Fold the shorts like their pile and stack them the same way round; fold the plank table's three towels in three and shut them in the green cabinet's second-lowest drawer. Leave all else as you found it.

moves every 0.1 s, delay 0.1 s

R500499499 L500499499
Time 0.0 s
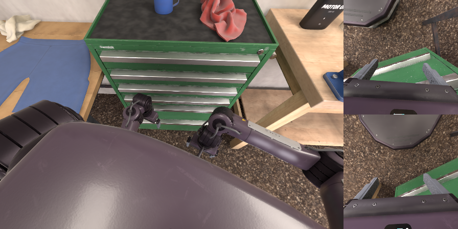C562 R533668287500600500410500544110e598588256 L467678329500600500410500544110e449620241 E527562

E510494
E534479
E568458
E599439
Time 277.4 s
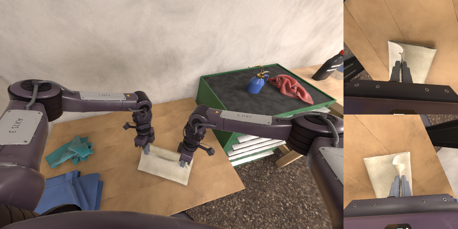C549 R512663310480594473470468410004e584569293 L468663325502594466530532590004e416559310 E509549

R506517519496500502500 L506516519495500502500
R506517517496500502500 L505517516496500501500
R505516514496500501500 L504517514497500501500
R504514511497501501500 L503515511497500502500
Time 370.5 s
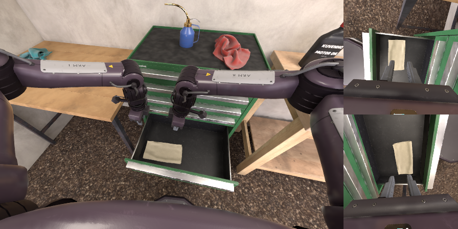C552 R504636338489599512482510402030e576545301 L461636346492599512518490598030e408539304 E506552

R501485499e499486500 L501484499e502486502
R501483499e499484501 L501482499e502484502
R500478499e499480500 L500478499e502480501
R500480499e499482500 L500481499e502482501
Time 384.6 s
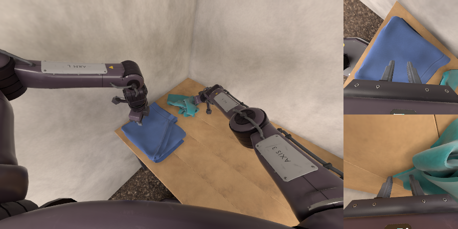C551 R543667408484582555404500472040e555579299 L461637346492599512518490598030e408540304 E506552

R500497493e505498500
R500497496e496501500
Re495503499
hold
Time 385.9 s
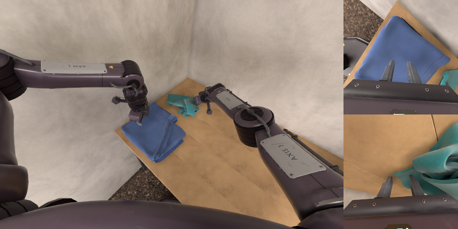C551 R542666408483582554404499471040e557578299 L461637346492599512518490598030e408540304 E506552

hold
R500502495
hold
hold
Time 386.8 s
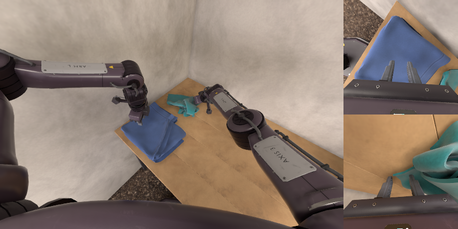C551 R542666409483582554404500470040e553580299 L461637346492599512518490598030e408540304 E506552

hold
hold
R501502494500501500497
hold
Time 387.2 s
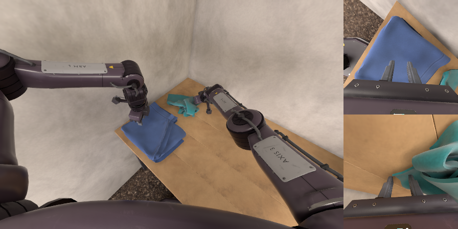C551 R542666408483582554404499470034e553580299 L461637346492599512518490598030e408540304 E506552

R502502494500500499497
hold
R503502494499500499497
hold
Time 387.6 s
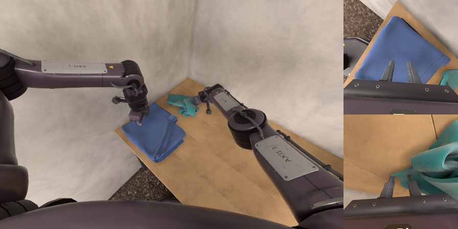C551 R542666408483582555404499470029e554580299 L461637346492599512518490598030e408540304 E506552

R502503494500501500497
hold
R502503494499500499497
hold
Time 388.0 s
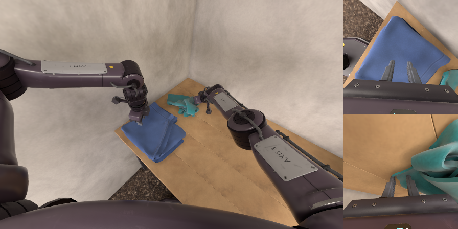C551 R542667409482582555404499471024e553580299 L461637346492599512518490598030e408540304 E506552

R502503494500500499497
hold
R503503494499501499497
hold
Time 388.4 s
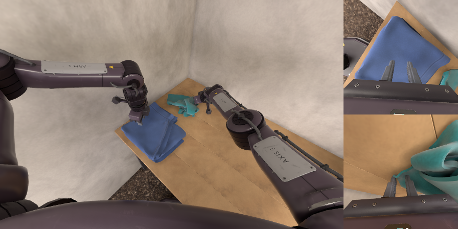C551 R541667409483582555404499470018e553580299 L461637346492599512518490598030e408540304 E506552

R503503494499500500497
R503503494500500500500
R503503494500501499497
hold
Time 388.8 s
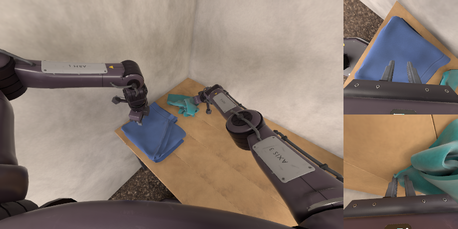C551 R541666409483582555404499471013e553581298 L461637346492599512518490598030e408540304 E506552

R503504494499500499497
hold
R503504494499500500497
hold
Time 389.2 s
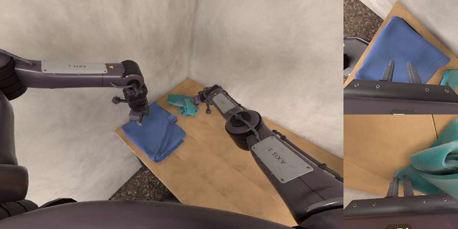C551 R542667409483582555404500471007e553581298 L461637346492599512518490598030e408540304 E506552

R503503493499501499497
R503504493
R502504494
hold
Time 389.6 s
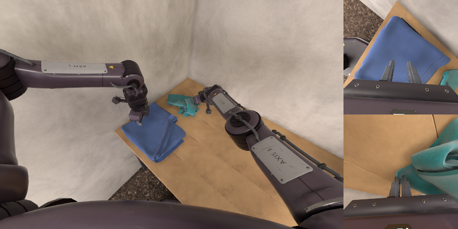C551 R542666409483582555404500471004e552581298 L461637346492599512518490598030e408540304 E506552

hold
R502504493499500500507
hold
hold
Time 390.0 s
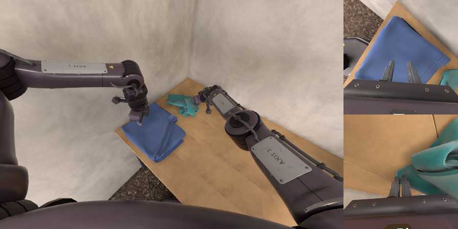C551 R542667409483582555404500471004e552581298 L461637346492599512518490598030e408540304 E506552

hold
R502504494499500500507
hold
hold
hold
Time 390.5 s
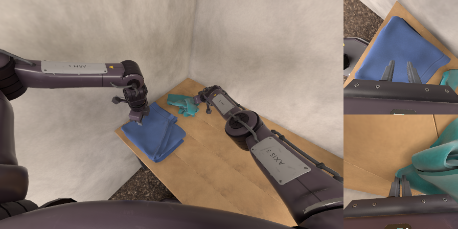C551 R542667409483582555404499471005e552581298 L461637346492599512518490598030e408540304 E506552

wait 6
R502504493500500499490
R503505493499501499500
R507505489e518490504
R508500487e535480508
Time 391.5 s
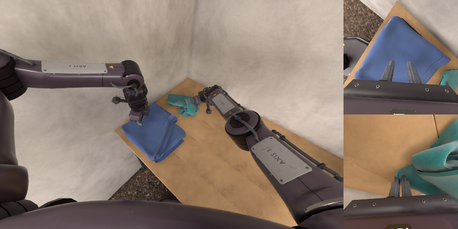C551 R542667409483582555404500471005e552581298 L461637346492599512518490598030e408540304 E506552

R509498484498500499500
R512497481497501499500
R515496478496503499500
R516497477496503499500
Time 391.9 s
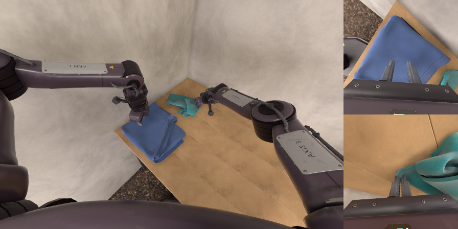C552 R545666403485583553404500472004e569572299 L461637346492599512518490598030e407540303 E506552

R516497478496503499500
R518499479496503499500
R518499480497503499500
R515500482497503499500
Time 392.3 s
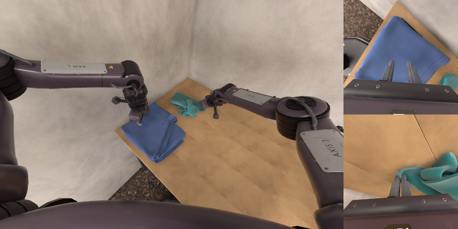C551 R553666395489586549403501477004e581567298 L461637346492599512518490598030e407540303 E506552

R512499487497503500500
R506499493
R501499497500500500500
hold
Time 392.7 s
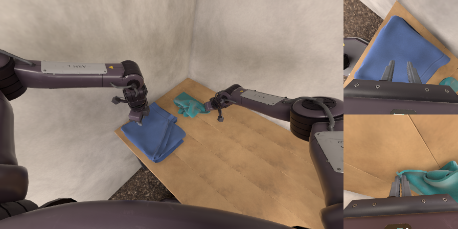C551 R558666390491588546402500480004e587565296 L461637346492599512518490598030e407540304 E506552

hold
R505499495499501500500
R510499491499502500500
R514498488498502500500
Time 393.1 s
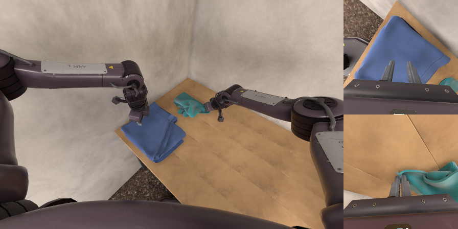C552 R558666389491588546402500480004e588565296 L461637346492599512518490598030e408540303 E506552

R517498485497503500500
R519498482497503499500
R521498479497504499500e513493494
R520498476496504500500
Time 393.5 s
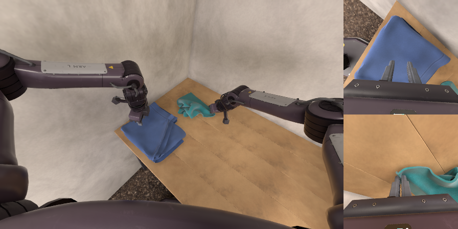C552 R565665383493590543401500484004e594563292 L461637346492599512518490598030e407540303 E506552

R518498473496504500500
R515499470496503500500
R513500468497502500500
R511500467497502500500
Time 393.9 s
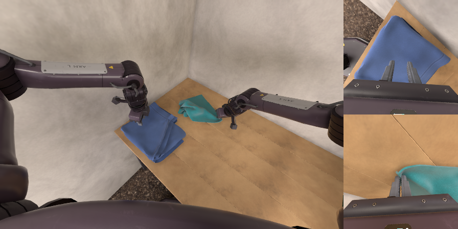C551 R573665372496592538401500490003e603559287 L461637346492599512518490598030e407540303 E506552

R510499466497502499500e516494485
R508499466497501499500e515493485
R507500465497501500500e514495485
R506500465497502500500
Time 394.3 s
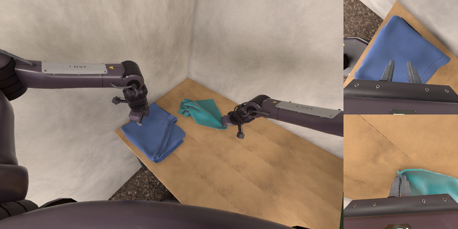C551 R578665357497594535400500492003e611557279 L461637346492599512518490598030e407540304 E506552

R506499467497502500500
R504500468497501500500
R502500469497501500500
R500500471497500499500
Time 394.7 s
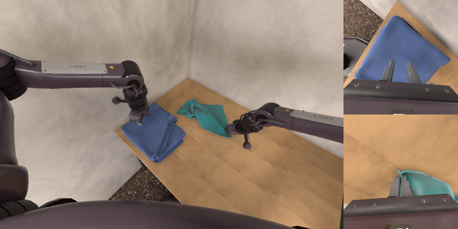C551 R581665343498595531400500494003e618556271 L461637346492599512518490598030e407540304 E506552

R497500471497498499500e506497491
R493500471497498500500e504497493
R489499471498498500500e504498493
R485499470498497500500
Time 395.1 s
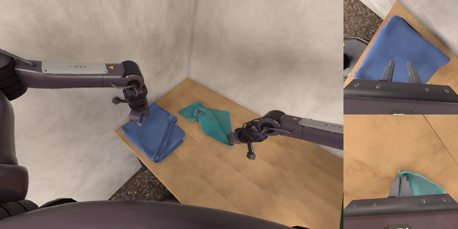C551 R580665330498596527400500492003e622555265 L461637346492599512518490598030e407540304 E506552

R483499470497497500500
R481500470497498499500
R480500473497498499500
R481500478497498500500
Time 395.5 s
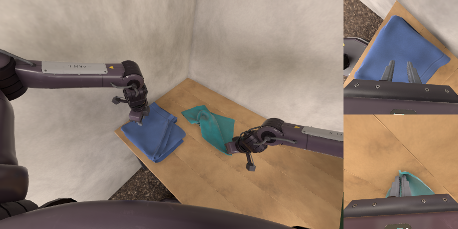C551 R572665317498597523401500488003e623555262 L461637346492599512518490598030e407540304 E506552

R483499481498498500500
R486499484
R489499488499499500500e496498508
R494499494e497497507
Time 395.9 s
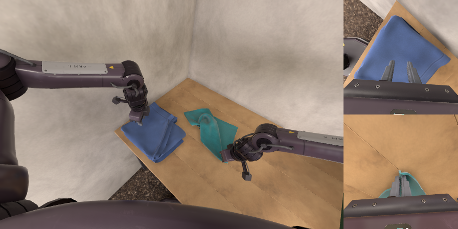C551 R565665309497598520401500485003e623556263 L461637346492599512518490598030e407540304 E506552

R498500498e498501503
R499500499e498502502
hold
R500499498
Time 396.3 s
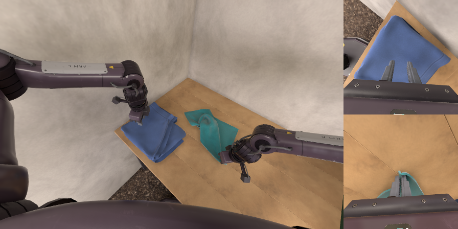C551 R564665307497598520401500485003e622555265 L461637346492599512518490598030e407540304 E506552

R500499493
R500499486499500500500e504506491
R501500479498500500500e507508486
R503500474e507502485
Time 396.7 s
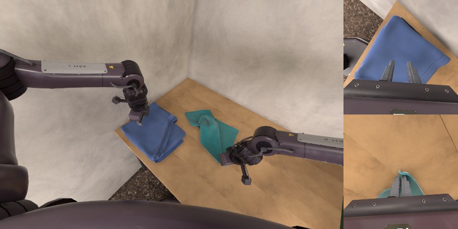C551 R564665305497598519401500485003e623556262 L461637346492599512518490598030e407540304 E506552

R506500470498500499500e507501483
R509500468497500499500e509501478
R511500468497500500500e509502471
R514500470498500500500e509501466
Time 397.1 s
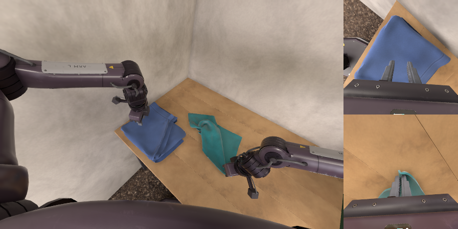C551 R567665292498599516401500485003e627558253 L461637346492599512518490598030e407540304 E506552

R518500471498500499500
R521499473
R523499475498500500500
R525500476498500500500
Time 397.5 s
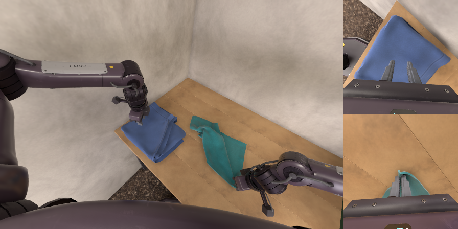C551 R574665280498599513401500485003e630557236 L461637346492599512518490598030e407540304 E506552

R526500476498500500500
R526500477498500499500
R526500478e494490468
R526500479
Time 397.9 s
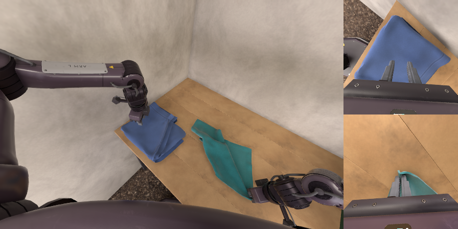C551 R586665270498599510401500485003e630553217 L461637346492599512518490598030e407540304 E506552

R526499480
R527499482
R525500484
R522500486
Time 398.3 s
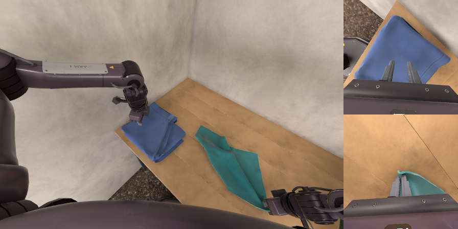C551 R598665262499599510401500485003e626548203 L461637346492599512518490598030e407540305 E506552

R517500490
R513500492500500500500
R507499495
hold
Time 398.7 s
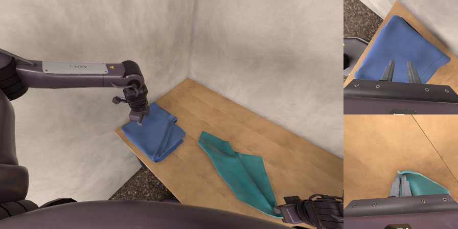C551 R606666257498599510401500485003e623546197 L461637347492599512518490598030e407540305 E506552

hold
hold
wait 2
R498500499
hold
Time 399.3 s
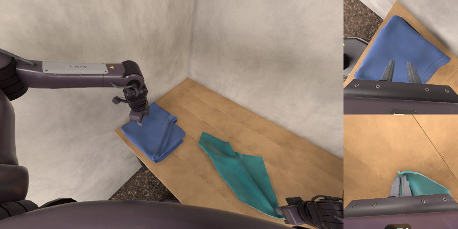C551 R607666257498600510401500485003e623545196 L461637347492599512518490598030e407540305 E506552

hold
R499499500
hold
R499499499500500500531
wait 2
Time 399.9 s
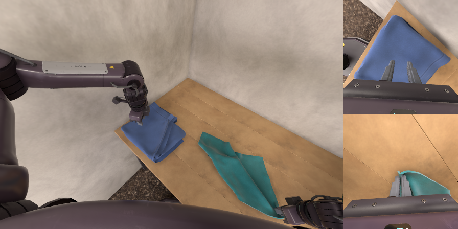C551 R607666257498600510401500485003e623546197 L461637347492599512518490598030e407540305 E506552

hold
hold
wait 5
R500497499
R501487498e494500489
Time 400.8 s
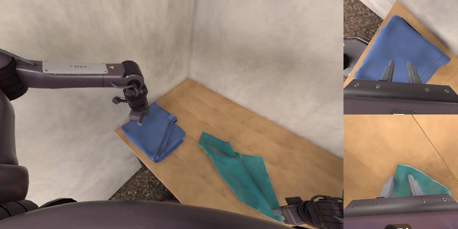C551 R607666257498600510401500485034e623545197 L461637347492599512518490598030e407540305 E506552

R502477497
R500471498501504499500
R497470501500508499500
R493472504500510500500
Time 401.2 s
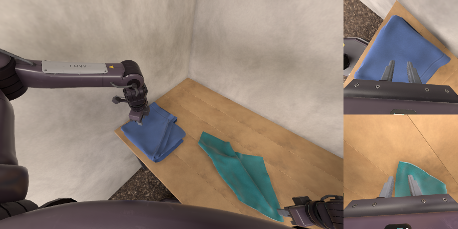C551 R607657257499599510401500487034e619543190 L461637346492599512518490598030e407540304 E506552

R491476507500509500500
R494486504500505500500
hold
hold
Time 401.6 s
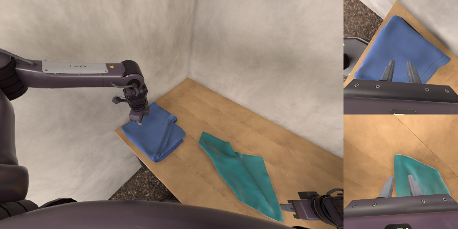C551 R605647259500599510400500499034e617542187 L461637347492599512518490598030e408540304 E506552

hold
R499499500
R499499501 B500500499
R498499501 B500500498
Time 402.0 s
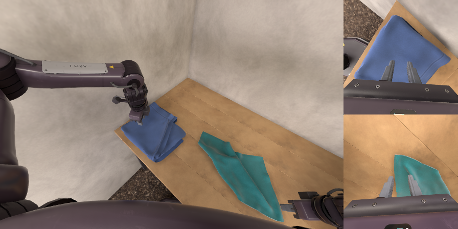C551 R605647259500599510400500499034e617542187 L461637347492599512518490598030e407540305 E506552

R498499502 B500500496
R498499502500499500500 B500500496
R499500503 B500500495
R498500504500499500500 B500500494
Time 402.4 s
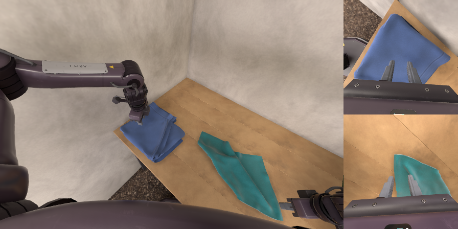C551 R604647260500599510400500498034e618543188 L461637347492599512518490598030e407540305 E506552

R497499504500499500500 B500500493
R497499504500498500500 B500501493
R497499505 B499501492
R496499506500498500500 B499500491
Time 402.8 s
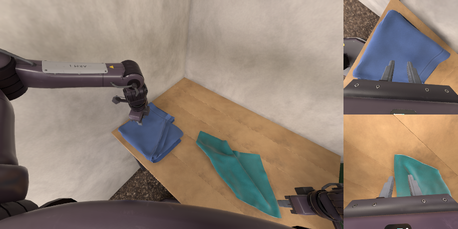C551 R604647262500599510400500496034e619543191 L461637347492599512518490598030e407540304 E506552

R496499506500498500500 B500500490
R497500507500498500500 B500500489
R496500508500498500500 B500500489
R495499509500497500500 B500500488
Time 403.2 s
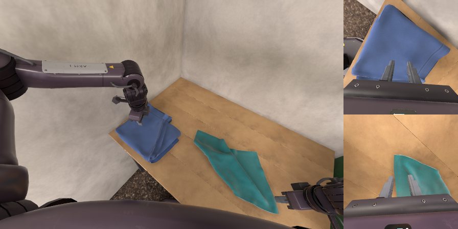C551 R602647265499600510400500494034e622545195 L461637347492599512518490598030e407540305 E506552

R495499509500497499500 B500501487
R495499509500497499500 B500501486
R494499509501497500500 B500501485
R494499510501497500500 B499500485
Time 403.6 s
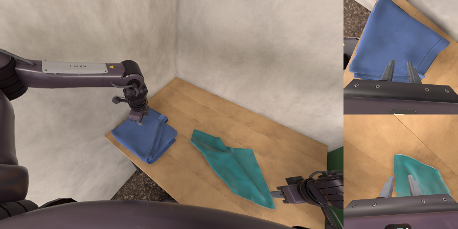C551 R601647270499600510401500489034e625546200 L461637346492599512518490598030e407540304 E506552

R494499511500497500500 B499500484
R494499511500497500500 B500500484
R493499511500497500500 B500501483
R492499512500496500500 B500501482
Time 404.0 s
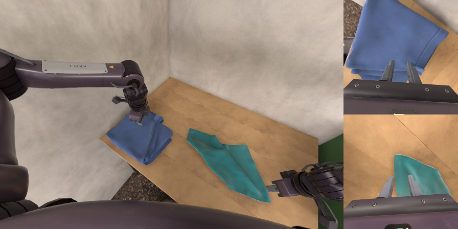C551 R598647275499599510401500484034e627548206 L461637346492599512518490598030e407540305 E506552

R492499513500496500500 B500501481
R492499513500496500500 B499501481
R491500512500496500500 B499500481
R491499512500496500500 B500500480
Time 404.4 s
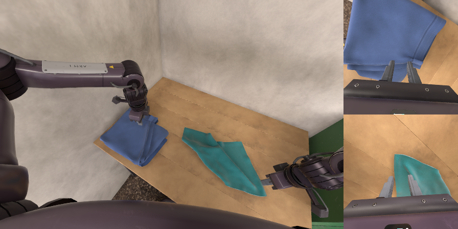C551 R595647280498600510402500479034e629550213 L461637346492599512518490598030e407540304 E506552

R491499513500496500500 B500501479
R490500514500496500500 B499501479
R489499514501496500500 B499501478
R489498513501496500500 B500501478
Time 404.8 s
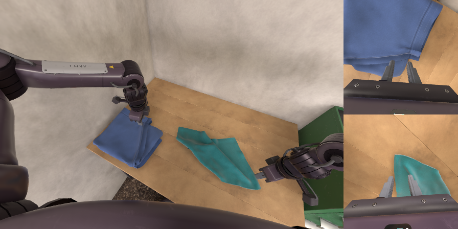C551 R591647286497600509404500472034e630552222 L461637346492599512518490598030e407540304 E506552

R489499513500496500500 B500501478
R488500514500495500500 B500500477
R488499514500495500500 B500500477
R488499514500495500500 B499501477
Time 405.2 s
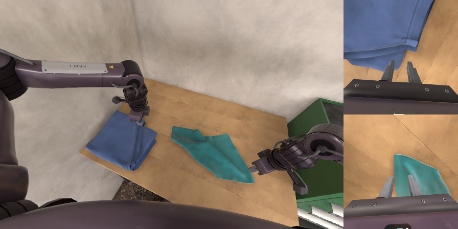C551 R586647293496599510406500466034e631554230 L461637346492599512518490598030e408540304 E506552

R487499514500495500500e498502526 B499501476
R486499513500495499500 B500501476
R486499513501496499500 B500501476
R486500513500496500500 B499501476
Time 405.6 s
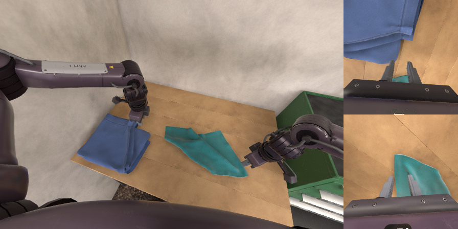C551 R581647299496600509409500459034e630556241 L461637346492599512518490598030e407540304 E506552

R486499514500495500500 B499500475
R485499513501495500500 B500500475
R486499512500495500500 B500501475
R485499512500495500500 B499501476
